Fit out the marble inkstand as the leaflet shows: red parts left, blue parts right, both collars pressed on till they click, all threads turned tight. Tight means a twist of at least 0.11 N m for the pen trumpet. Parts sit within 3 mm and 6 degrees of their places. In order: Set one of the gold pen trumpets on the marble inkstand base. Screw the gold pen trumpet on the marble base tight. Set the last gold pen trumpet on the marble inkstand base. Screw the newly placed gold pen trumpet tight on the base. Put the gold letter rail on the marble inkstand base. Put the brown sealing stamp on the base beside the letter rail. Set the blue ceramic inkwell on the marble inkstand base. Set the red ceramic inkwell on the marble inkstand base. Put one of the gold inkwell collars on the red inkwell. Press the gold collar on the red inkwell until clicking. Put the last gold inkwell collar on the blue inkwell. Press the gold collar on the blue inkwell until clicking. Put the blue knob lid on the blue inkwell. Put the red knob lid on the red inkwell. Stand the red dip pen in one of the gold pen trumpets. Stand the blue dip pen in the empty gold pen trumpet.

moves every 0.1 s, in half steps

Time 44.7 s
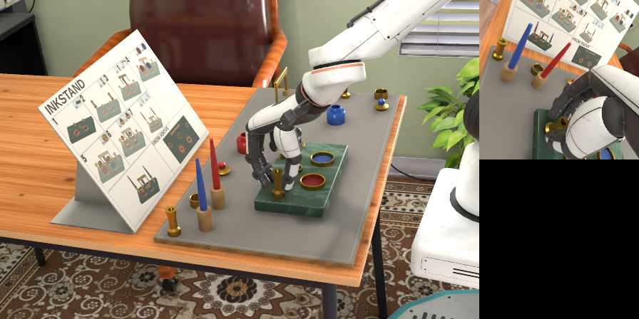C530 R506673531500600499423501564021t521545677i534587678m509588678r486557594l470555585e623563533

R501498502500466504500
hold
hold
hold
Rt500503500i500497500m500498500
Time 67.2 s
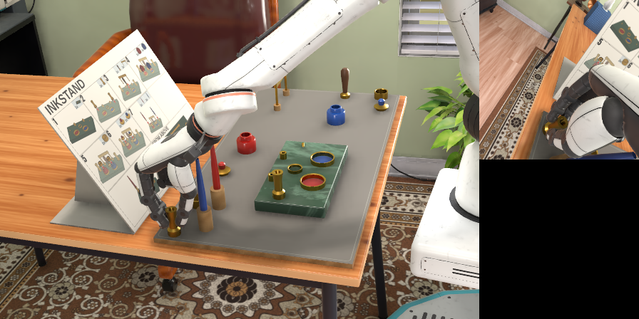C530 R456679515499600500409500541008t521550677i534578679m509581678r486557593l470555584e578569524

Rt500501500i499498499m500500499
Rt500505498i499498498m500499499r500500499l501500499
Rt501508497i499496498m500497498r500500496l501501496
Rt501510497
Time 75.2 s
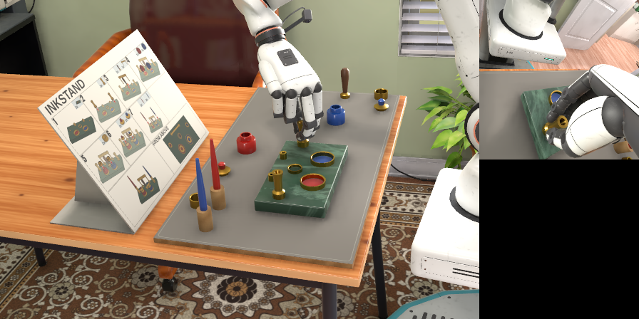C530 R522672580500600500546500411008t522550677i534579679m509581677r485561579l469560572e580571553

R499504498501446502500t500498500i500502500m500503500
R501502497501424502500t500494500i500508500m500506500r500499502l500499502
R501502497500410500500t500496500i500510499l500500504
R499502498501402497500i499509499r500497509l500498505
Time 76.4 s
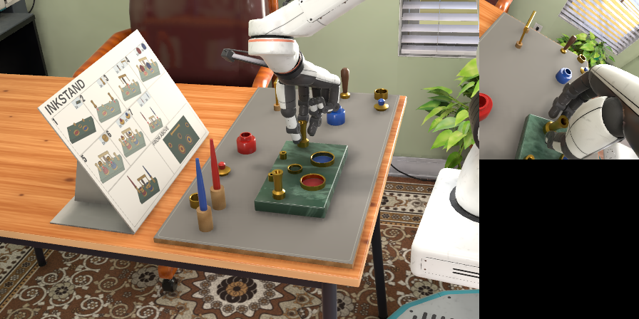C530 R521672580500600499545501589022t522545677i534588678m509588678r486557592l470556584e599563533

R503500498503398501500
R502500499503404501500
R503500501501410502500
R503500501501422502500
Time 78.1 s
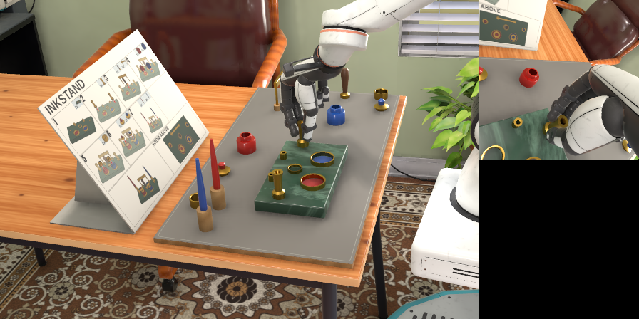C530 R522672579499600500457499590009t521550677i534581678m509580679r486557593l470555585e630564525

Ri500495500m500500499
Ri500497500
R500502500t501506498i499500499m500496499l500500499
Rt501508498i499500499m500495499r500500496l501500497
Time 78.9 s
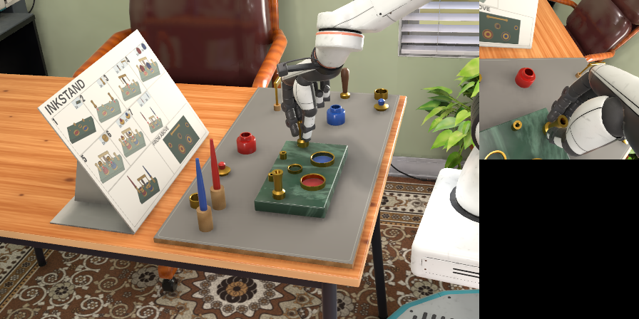C530 R522672579499600500468499595006t521552677i533579678m509580678r486557588l470556579e628564526

R498502501499568498500m500495498r500501496
R499502503499582498500t501509498i499496499r500501496l500501497
R498502501499590498500t501510497m499494497r500501496l500501497
R500502500499596498500t501511497r500501496l500501497
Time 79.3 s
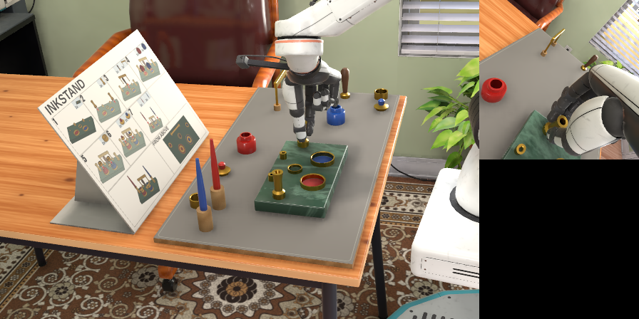C530 R521672579498600500531500595006t521552677i533579678m509579678r486558583l470558575e611562531

R500504500499602498500l500501497
R499504503499606498500i499495498m500495498r499502498l500501498
R501502502496606497500
R501502502496604497500
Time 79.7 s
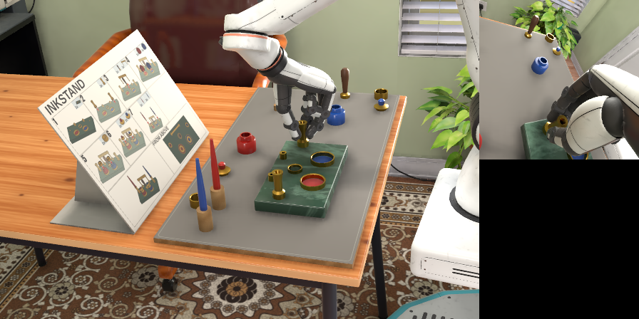C530 R521672580499600501590501544005t521552677i534579678m509579678r486560580l469559573e588565536

R501502502497604499500r500501499l500501499
R501502502497606499500
R503502501497604499500
R502502499498604501500
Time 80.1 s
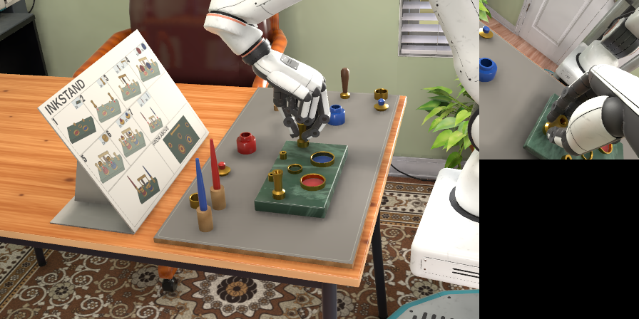C530 R521672580500600501594500466005t521552677i534579678m509579678r486561580l469560572e576571546

R502502499497600504500
R502502499497596504500
R502502499497582502500
R502500499497564504500
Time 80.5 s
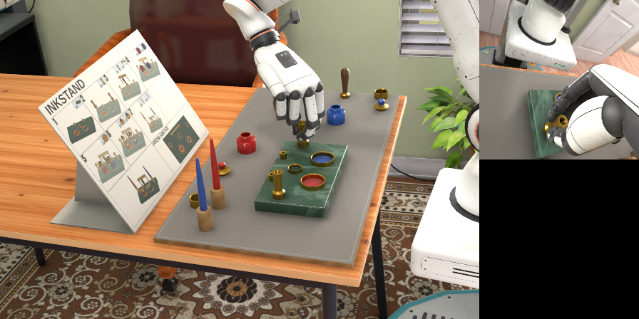C530 R521672580501600501553500415005t521552677i534579678m509578678r486561580l469560572e578572552

R502500499497538504500
hold
R501502497
hold
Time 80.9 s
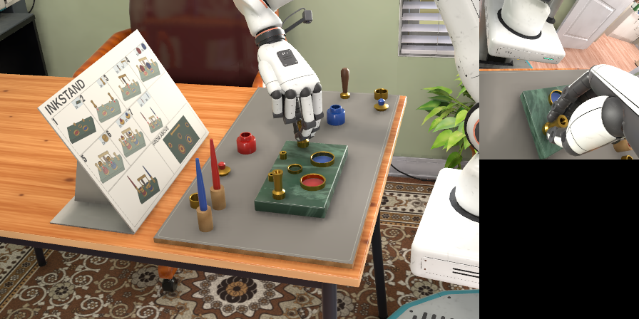C530 R521672580500600500543500410005t521552677i534579678m509578678r486561580l469560572e580571553

Rt501508498i499497499m500497499
R501502497501500502500t500503500i500499500m500499500
Rt500499500i500501500m500501500
Rt500499500i500501500m500501500
R501502497500494500500t500498500i500502500m500502500
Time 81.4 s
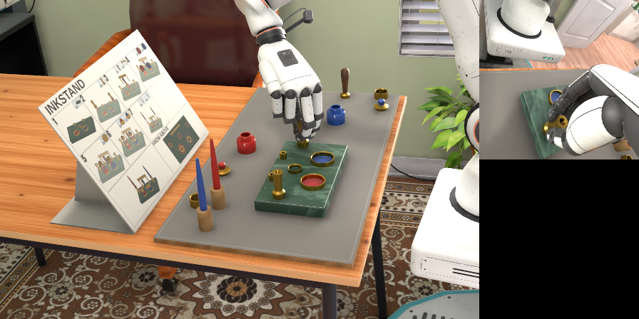C530 R521672580499600500543500410008t521550677i534580678m509579678r486561580l469560572e581571553

R501502497500472500500t500498500i500502500m500503500
R500502500500446500500t500495499i500506500m500507500r500499502l500499502
R500502500500424500500t500495499i500506500m500507500r500496505
R502502499502410499500t500497499r500497509l501497507
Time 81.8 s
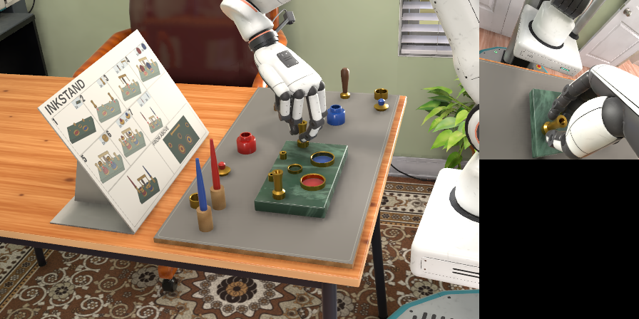C530 R521672580499600499572501431019t521546677i534586678m509585678r486559582l468559573e577572551

R502502499502402499500r500500506l502496506
R500502500502398499500r500500504l501498507
R500502500502394499500r500500503l501499505
R502500499503394498500l500501504
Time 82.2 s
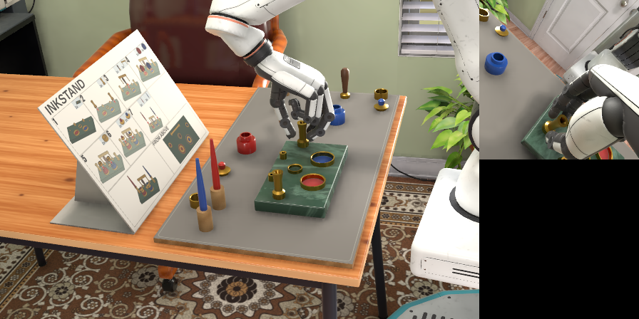C530 R521672580498600499600502500021t521545676i534587678m509587678r486558589l469555581e578569543

R502500499503392498500r500500503l501500503
R502500499502394499500r500500503
R503500501503394501500r500500503
R503500501503394501500
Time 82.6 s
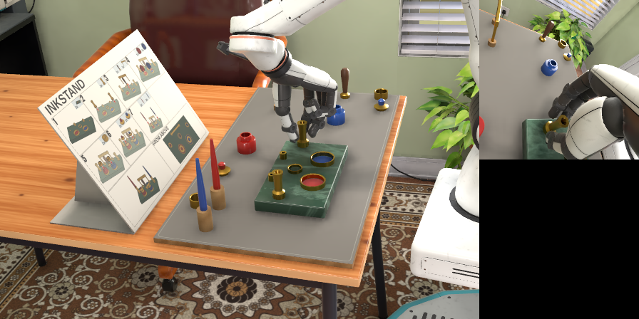C530 R521673580499600499568501573021t521545676i534587678m509587678r486557593l470555584e593564534

R502500499503398501500
R502500499501400502500
R504500500501404502500
R504500500501410502500
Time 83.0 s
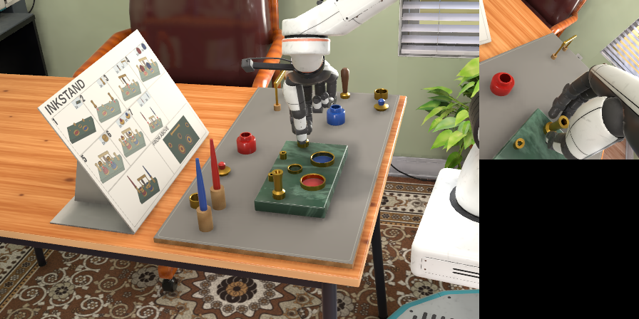C530 R521673579500600499499501600021t521545676i534587678m509587678r486557594l470555584e616562530

R503500501502426503500
R503500501502442503500
R502500499502466503500
R500500500
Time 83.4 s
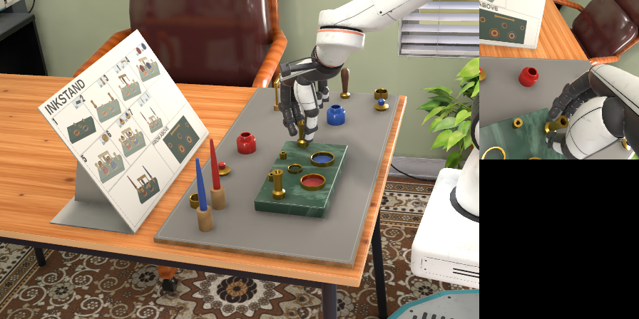C530 R522672579500600500457500590021t521545676i534587678m509587678r486557594l470555584e629564525

hold
hold
Rt500502500i500497500m500497500
Rt500504500i500495500m500495500
Ri500495500m500495500
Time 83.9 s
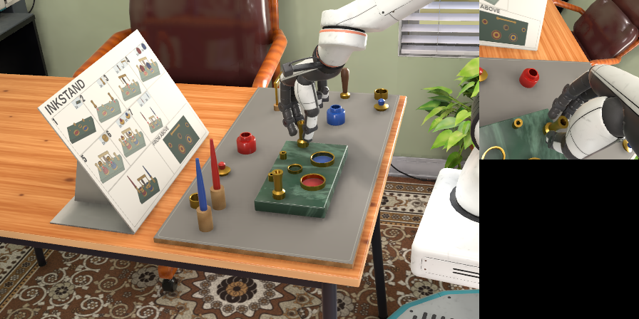C530 R521672579499600500457500590017t521546676i534585678m509585678r486557594l470555584e630564525

Rt500503501i500495500m500495500
Rt500503501i500495500m500495500
Rt500504500i500495500m500495500
Rt500506500i500494500m500500499
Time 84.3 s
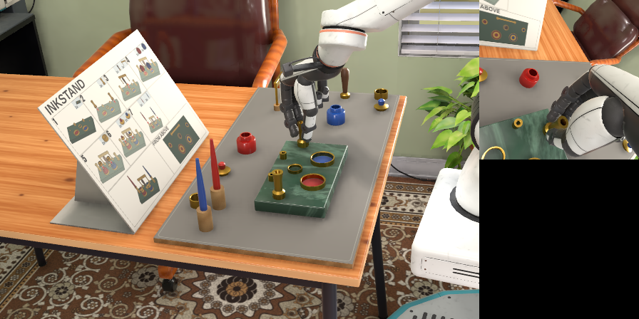C530 R521672580499600500457499590008t521550677i534579678m509580679r486557594l470555584e630564525

Rt500501499i500494500
Rt500505498i499499499m500496498
Rt501509497i498499498m500493498r500500496l500500497
R501502502500504500500l501500496
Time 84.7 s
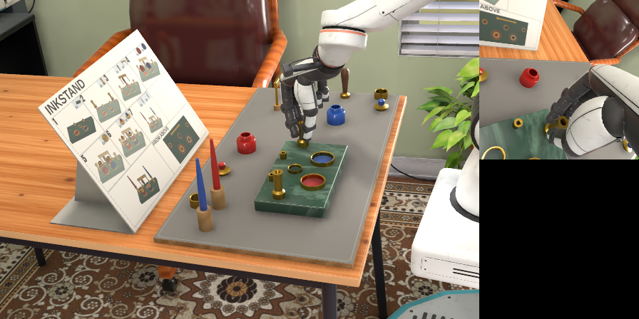C530 R521672579499600500457499590006t521551677i534577678m509580678r486557593l470555584e630564525

R501502502500524500500t501508498i499498499m500495498r500500496
R500502500500546500500r500500496l501501496
R500502500499566498500t500508498i500496499r500500496
R500502500499582498500t500509498r500501496l501501497
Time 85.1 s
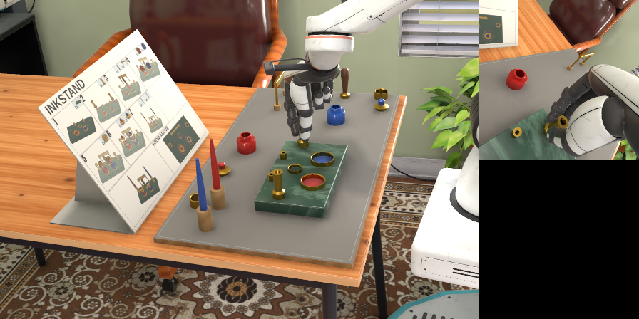C530 R522672579499600500487500599006t522551677i534578678m509580678r486557587l470556579e622563528

R498502501499594498500t500510497i499495498m499494497r500501496l500501497
R498502501499598498500r499501496l500501497
R500504500498602497500r499501496l500501497
R500502500498604497500t501510497m500494498r499501497l500501497
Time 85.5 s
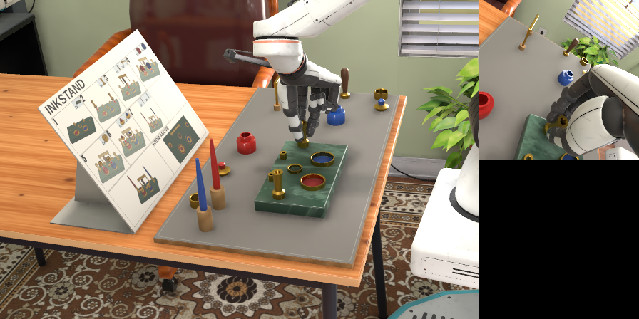C530 R521672580498600501558500581005t521552677i534577678m508579678r486558582l470558575e598563533

R500502500497604499500
R501502502497604499500r500502498l500501498
R501502502497602499500
R500504500497604499500
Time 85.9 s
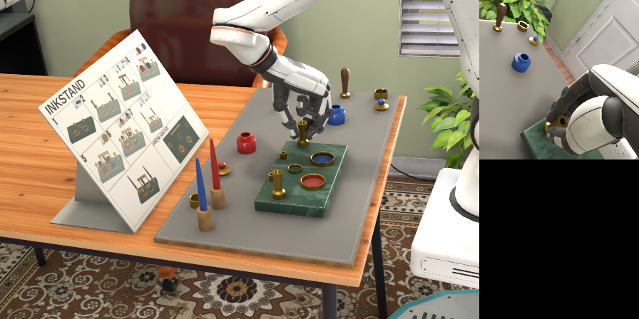C530 R521672580499600501599501515005t522552677i534578678m509579678r486560580l469559572e580568541

R502502499497604499500
R502502499497602502500
R502502499497598504500
R502502499498592501500
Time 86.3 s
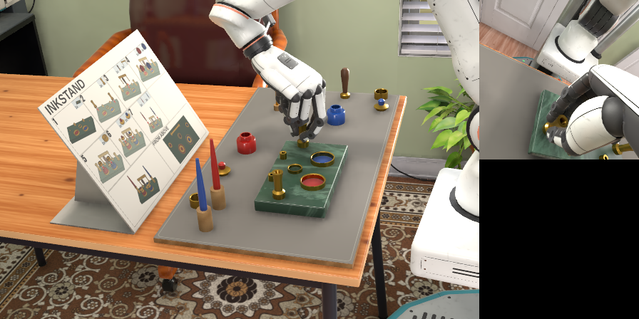C530 R521672580500600501580501440005t522552677i534578678m509579678r486560580l469559572e576572550

R502502499498580501500
R501500497497564504500
R501500497498536505500
hold
